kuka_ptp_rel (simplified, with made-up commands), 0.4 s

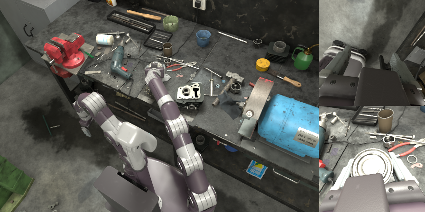R joints -55 48 -6 50 147 -35 -140, 524 345 710, 72 46 -52, 54 -84 0, 78. L joints 80 25 5 110 0 40 22, 128 561 461, 0 0 -100, 98 21 0, 94. Torso joints 407. Camera -277 -301 1763, 45 37 -81, 54 -84 -8

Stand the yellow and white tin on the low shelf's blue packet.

R: PTP_REL {A1 -6.54, A2 -21.79, A3 9.04, A4 25.19, A5 -22.37, A6 0.43, A7 29.50}
R: GRIP(67.6)
L: PTP_REL {A1 -0.03, A2 0.07, A3 0.00, A4 -0.07, A5 -0.01, A6 0.02, A7 0.03}
